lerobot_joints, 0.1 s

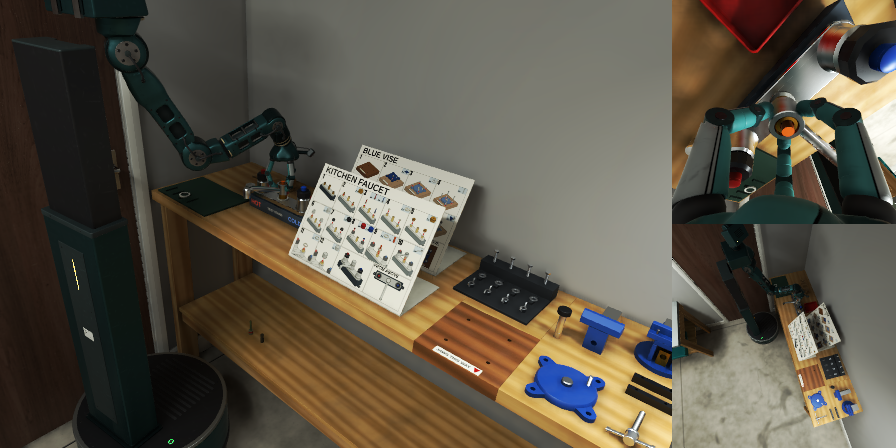R joints 33 22 95 19 -87 144, 472 -227 111, -10 -6 -99, -99 -11 10, 34, tips 0 -23 151, 22 13 152, -24 14 152. Torso joints 832. Base. Camera -791 -1238 791, 76 47 -45, 55 -83 5
{"j1.pos": 32.5, "j2.pos": 21.6, "j3.pos": 94.9, "j4.pos": 18.7, "j5.pos": -87.5, "j6.pos": 144.0, "grip.pos": 23, "thumb_x.pos": 0.0, "thumb_y.pos": -22.7, "thumb_z.pos": 151.2, "index_x.pos": 22.1, "index_y.pos": 12.8, "index_z.pos": 151.6, "middle_x.pos": -23.8, "middle_y.pos": 13.8, "middle_z.pos": 151.6, "t1.pos": 831.8, "forward.pos": 0.0, "left.pos": 0.0, "turn_left.pos": 0.0}

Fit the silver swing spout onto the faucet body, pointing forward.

{"j1.pos": 32.4, "j2.pos": 21.0, "j3.pos": 92.8, "j4.pos": 18.5, "j5.pos": -85.1, "j6.pos": 143.2, "grip.pos": 13, "thumb_x.pos": 0.0, "thumb_y.pos": 3.4, "thumb_z.pos": 138.2, "index_x.pos": -25.9, "index_y.pos": -7.2, "index_z.pos": 109.6, "middle_x.pos": 24.2, "middle_y.pos": -7.2, "middle_z.pos": 108.6, "t1.pos": 832.0, "forward.pos": 0.0, "left.pos": 0.0, "turn_left.pos": 0.0}
